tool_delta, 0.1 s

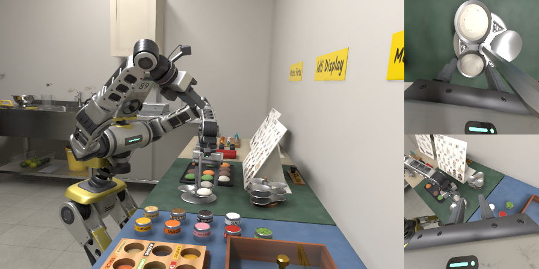R -14 67 887, 60 58 55, 67 0 -74, 32. L 32 392 1153, -3 100 -9, -95 0 30, 66. Base. Camera 441, 1 17 98, 100 -4 0

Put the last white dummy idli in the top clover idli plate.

L500501494500500500500
